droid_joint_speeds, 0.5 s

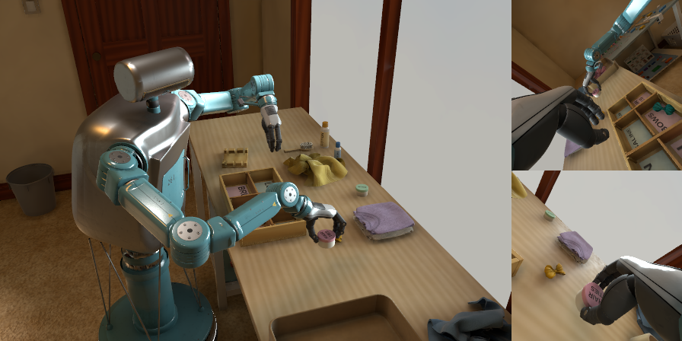R joints 84 37 -74 94 49 -54 35, 654 -115 102, 16 8 -98, 88 44 18, 45, tips 15 16 124, 21 76 125, 4 76 125. L joints 69 62 -33 129 93 -72 -1, 451 181 231, 8 -15 -99, -49 85 -17, 18, tips 15 -31 124, 24 -63 125, 6 -64 126. Torso joints 183. Base. Camera 691 -1199 915, -19 85 -48, 98 19 -3

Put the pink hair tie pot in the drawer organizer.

[-0.05, 0.21, 0.02, 0.73, 0.19, -0.06, -0.15, 0.68, 0.000, 0.000, 0.000, 0.000, 0.000, 0.000, 0.000, 0.000, 0.000, 0.00, 0.00, 0.00, 0.00, 0.00, 0.00, 0.00, 0.82, 0.000, 0.000, 0.000, 0.000, 0.000, 0.000, 0.000, 0.000, 0.000, 0.000, 0.000, 0.000, 0.000]
